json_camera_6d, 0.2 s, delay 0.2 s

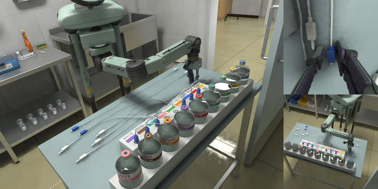R 320 -88 1275, 18 80 57, -68 -32 66, 26. Base. Camera 666, -12 -84 -53
{"arm": {"position": [0.320, -0.088, 1.275], "rotation": [-0.708, 0.506, -0.493, -0.684, -0.318, 0.657], "gripper": 0.026}, "base": [0.000, 0.000, 0.000]}

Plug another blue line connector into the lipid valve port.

{"arm": {"position": [0.321, -0.085, 1.277], "rotation": [-0.708, 0.507, -0.492, -0.684, -0.318, 0.657], "gripper": 0.000}, "base": [0.000, 0.000, 0.000]}
